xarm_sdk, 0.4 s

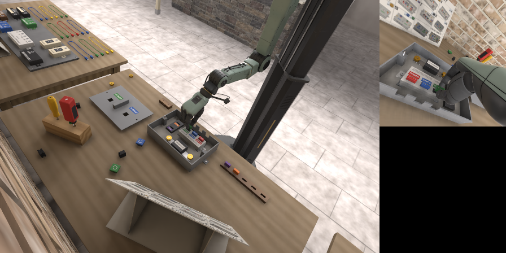R 434 321 74, 7 5 -100, 79 61 8, 1, tips 20 41 149, 23 68 150, 8 54 76, -13 52 67. Base. Camera 581 1076 835, -14 -69 -71, -99 2 17
arm.set_servo_cartesian([434.4, 321.3, 74.4, 175.4, 0.3, 127.6])
arm.set_gripper_position(6)
arm.move_thumb(19.9, 41.0, 148.7)
arm.move_index(22.7, 68.3, 150.0)
arm.move_middle(8.2, 53.5, 75.7)
arm.move_ring(-13.5, 52.2, 67.2)
base.move(0.0, 0.0, 0.0)

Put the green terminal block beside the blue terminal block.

arm.set_servo_cartesian([435.2, 322.8, 67.2, 175.7, -0.1, 128.1])
arm.set_gripper_position(0)
arm.move_thumb(22.5, 57.0, 143.7)
arm.move_index(24.4, 54.8, 145.2)
arm.move_middle(8.2, 53.0, 76.5)
arm.move_ring(-13.5, 52.3, 67.2)
base.move(-0.2, 0.0, 0.0)
